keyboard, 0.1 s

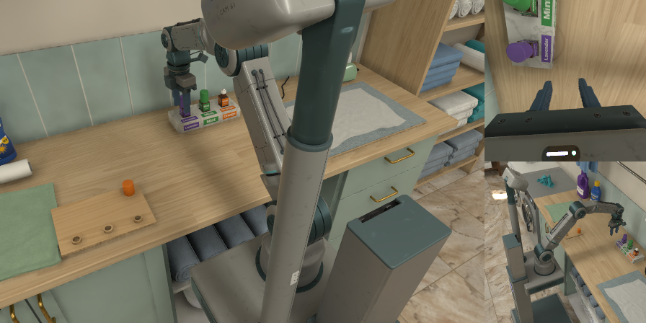R -171 641 1038, 1 100 0, 67 0 -75, 45. Base. Camera 778, 3 64 77, 100 -4 0

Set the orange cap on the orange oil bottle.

> a10 f5 s22 q10
